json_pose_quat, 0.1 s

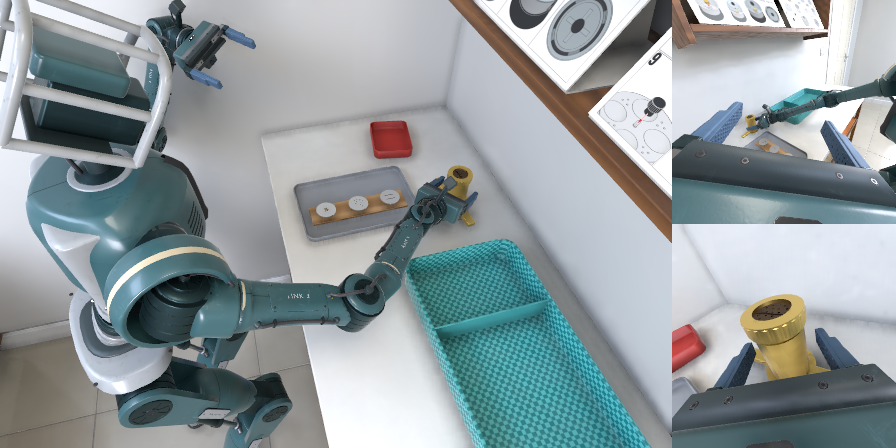R 765 -86 46, 90 34 -26, 35 -94 -1, 84. L 349 235 371, 42 -90 -7, -87 -38 -32, 110. Base. Camera 65 -679 902, 33 57 -75, 86 -52 -2
{"right": {"position": [0.765, -0.086, 0.046], "rotation": [0.113, -0.780, -0.139, -0.599], "gripper": 0.084}, "left": {"position": [0.349, 0.235, 0.371], "rotation": [0.267, 0.545, -0.488, 0.628], "gripper": 0.110}, "base": [0.000, 0.000, 0.000]}

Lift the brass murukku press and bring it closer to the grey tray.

{"right": {"position": [0.765, -0.087, 0.046], "rotation": [0.112, -0.780, -0.138, -0.599]}, "left": {"position": [0.348, 0.235, 0.371]}}
